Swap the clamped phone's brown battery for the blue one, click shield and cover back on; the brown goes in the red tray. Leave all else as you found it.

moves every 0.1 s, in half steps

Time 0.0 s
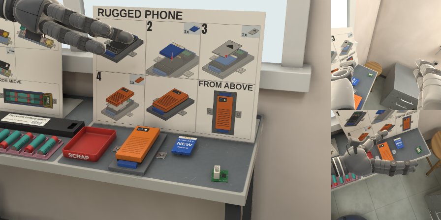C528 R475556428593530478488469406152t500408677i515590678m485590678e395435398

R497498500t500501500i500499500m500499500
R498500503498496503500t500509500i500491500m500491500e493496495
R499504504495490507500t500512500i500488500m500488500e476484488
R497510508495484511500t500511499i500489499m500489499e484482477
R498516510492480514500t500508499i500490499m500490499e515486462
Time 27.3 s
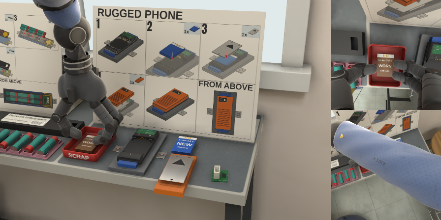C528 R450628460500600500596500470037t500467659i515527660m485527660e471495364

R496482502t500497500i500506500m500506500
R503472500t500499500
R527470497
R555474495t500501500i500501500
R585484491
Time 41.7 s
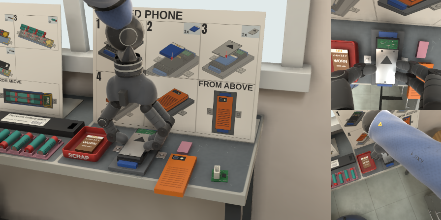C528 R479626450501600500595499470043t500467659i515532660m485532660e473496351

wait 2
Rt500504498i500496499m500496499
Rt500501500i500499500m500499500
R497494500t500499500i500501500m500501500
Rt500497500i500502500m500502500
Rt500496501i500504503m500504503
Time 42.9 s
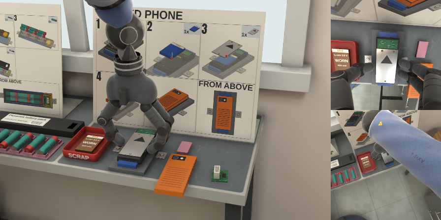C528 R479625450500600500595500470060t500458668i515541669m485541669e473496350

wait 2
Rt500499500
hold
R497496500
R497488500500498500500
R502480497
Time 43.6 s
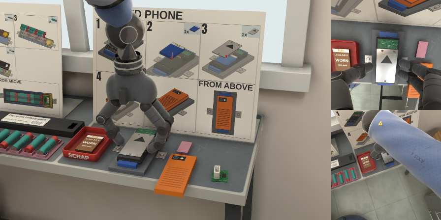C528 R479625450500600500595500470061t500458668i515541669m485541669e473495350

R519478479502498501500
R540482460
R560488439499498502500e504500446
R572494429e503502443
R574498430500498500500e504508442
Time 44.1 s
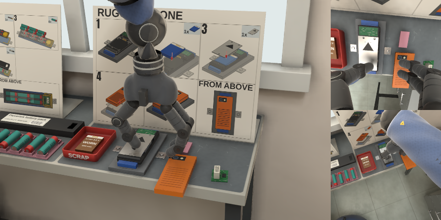C528 R491621438499600500596501472061t500458668i515541669m485541669e473494338

R564504437500498500500e504512452
R540516460
R514524483
R501518498
hold
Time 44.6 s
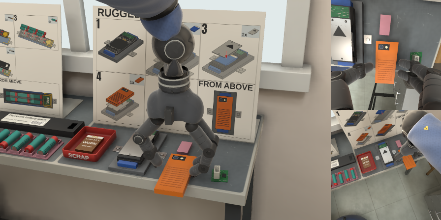C528 R501626429499600500596502473061t500458668i515541669m485541669e474497331

hold
hold
R496506499
R497514498
R497516498
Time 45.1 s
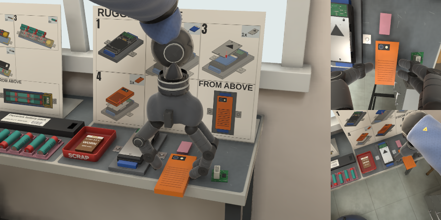C528 R501628429499600500596501473061t500458668i515541669m485541669e475498331

R496514499
R497512500
R497510500
R497506500t500500501
hold
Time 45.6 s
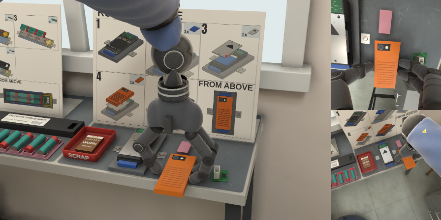C528 R501630429499600500596501473061t500458668i515541669m485541669e475500331

Rt500500501
Ri500499501m500499501
Rt500502498i500495494m500495494
Rt500505493i500494493m500494493
Ri500495492m500495492
Rt500504499i500501501m500501501
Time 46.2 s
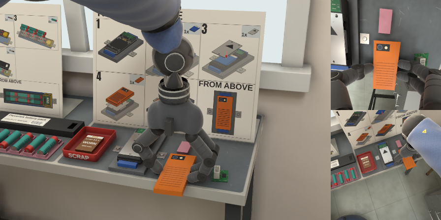C528 R501632429498600500596502473055t500459662i515537662m485537662e476500332

Rt500502504i500499502m500499502
Rt500504504i500497502m500497502
hold
Rt500506498i500495497m500495497
hold
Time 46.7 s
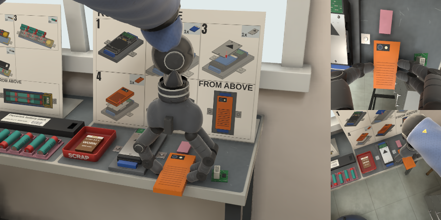C528 R500631429498600501596502473055t500459666i515537664m485537664e476500331

hold
Ri500497499m500497499
hold
hold
R498494499
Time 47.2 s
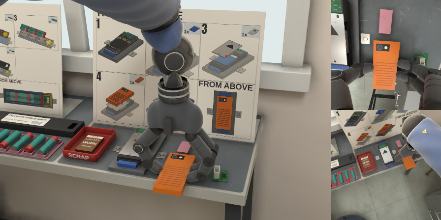C528 R500631429498600501596502473055t500459665i515536663m485536663e476500331

R498486499
R496472502
R490458508
R473450528
R456452549500502500500
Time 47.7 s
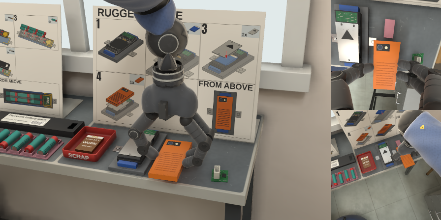C528 R497622432499600501596501473055t500459665i515537663m485537663e474496332

R440470568e493482556
R433488575500502500500
R433496575500502500500
R438500567500502500500
R457508543
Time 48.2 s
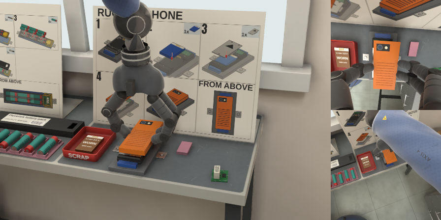C528 R481621451499600500596501471055t500459665i515537663m485537663e472493348

R478514521
R490510508
hold
hold
hold
R498498499500502500500
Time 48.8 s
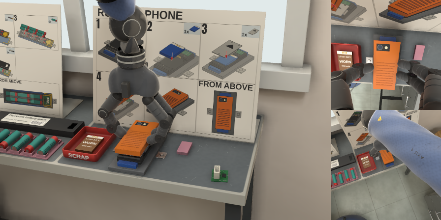C528 R480623452499600500596501471055t500459665i515537663m485537663e473495351

R501500498
R500504500
R497506500
R497508500
R497508500
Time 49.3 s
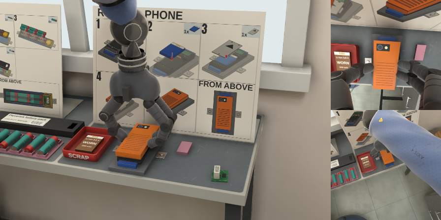C528 R480625452499600500595501470055t500459665i515537663m485537663e473496351

R497510500
R497508500
R497504500
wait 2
R498502499t500512496i500492498m500492498
R498504499t500520492i500486496m500486496
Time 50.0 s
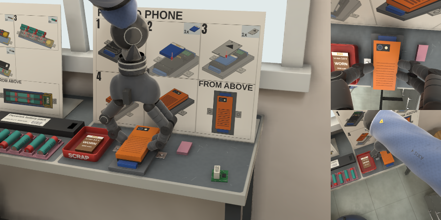C528 R480626452499600500595501470054t500460664i515537663m485537663e474497351

R498506499t500527489i500481494m500481494
R497510500
R499514502t500525489i500481494m500481494
R500518500
R498520499
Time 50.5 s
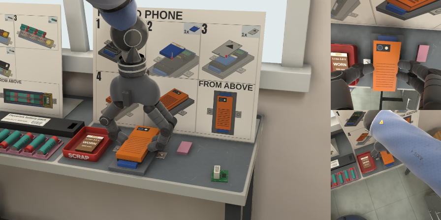C528 R480627452499600501595501470052t500461662i515536662m485536662e474498352

R498520499t500524492i500481493m500481493
hold
hold
hold
R497516500
hold
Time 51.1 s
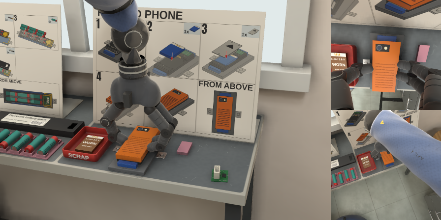C528 R480628452499600501595501470052t500460662i515535660m485535660e474499352

R497508500e501502506
R497500500
R497496500
R497492500
R497490500
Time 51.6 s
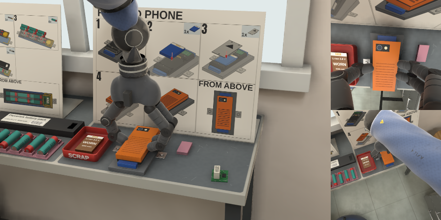C528 R480627452499600500595501470052t500460663i515535661m485535661e474497352

hold
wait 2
Rt500513496i500490498m500490498
Rt500500499i500499500m500499500
Rt500498501i500501502m500501502
Rt500498503i500502504m500502504
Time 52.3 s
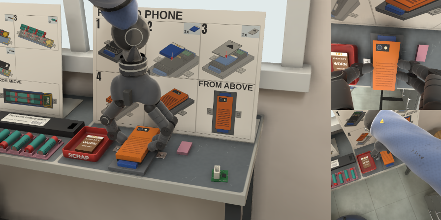C528 R480627452499600501595501470056t500458665i515536663m485536663e474497351

Rt500497506i500502506m500503506
Rt500494510i500508513m500508513
Rt500492510i500510512m500510512
R497498500t500496506i500508508
Rt500499501
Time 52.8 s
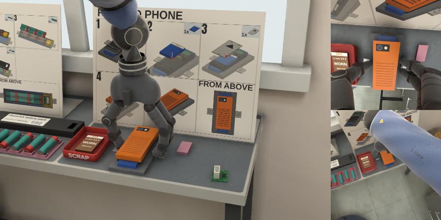C528 R480626452499600500595501470076t500450677i515548678m485548678e474497352

Rt500501499
hold
Rt500499500
R497494500
R497490500
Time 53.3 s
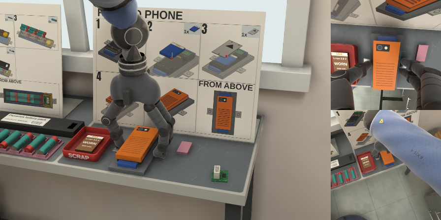C528 R480626452499600500595501470076t500450676i515549678m485549678e474497352

R497480500
R496468499502500497500
R495452494507500490500
R492438484513500482500
R487430476518500478500
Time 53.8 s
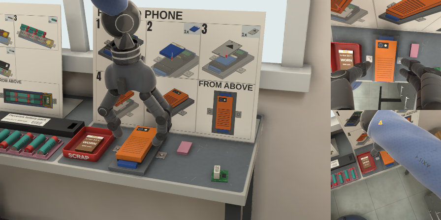C528 R480617451506600505595496470077t500449677i515549678m485549678e472491344

R483428466520500475500e483464412
R485438465518500474500
R487454474516500477500
R490474486511500484500
R496488495
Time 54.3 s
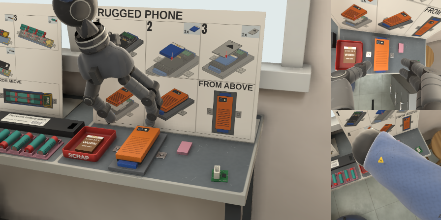C528 R477603444527594521593481468077t500449677i515549678m485549678e468484326

hold
R497498500500500500500
hold
hold
hold
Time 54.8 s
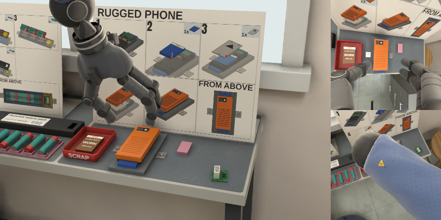C528 R477603444527594521593480468077t500449677i515549678m485549678e468484326

hold
hold
hold
hold
hold
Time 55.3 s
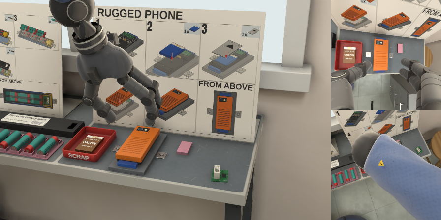C528 R477603444527594521593480468077t500449677i515549678m485549678e468484326

hold
hold
hold
hold
hold
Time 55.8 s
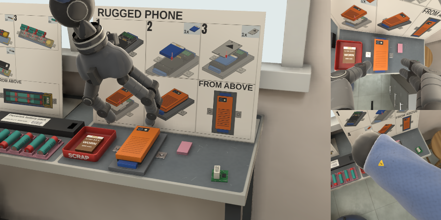C528 R477603444527594521593480468077t500449677i515549678m485549678e468484326

done
